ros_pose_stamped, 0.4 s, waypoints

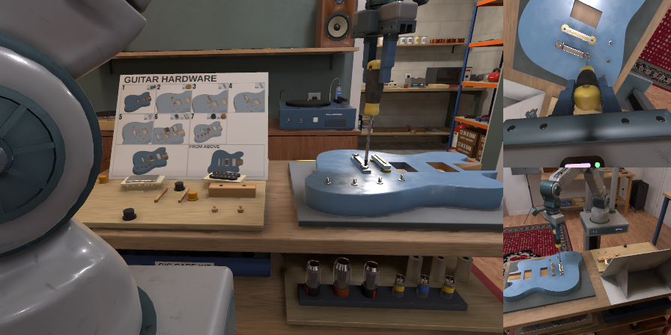R 527 -354 1116, 0 0 -100, -89 -46 0, 31. Camera -96 -152 1134, 95 7 -31, 7 -100 -2
pose: {position: {x: 0.5273, y: -0.3541, z: 1.1159}, orientation: {x: 0.853, y: -0.522, z: 0.001, w: 0.002}}
gripper: {position: 0.0311}

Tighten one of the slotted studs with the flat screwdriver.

pose: {position: {x: 0.5221, y: -0.3530, z: 1.1148}, orientation: {x: 0.546, y: -0.838, z: -0.002, w: 0.003}}
gripper: {position: 0.0217}
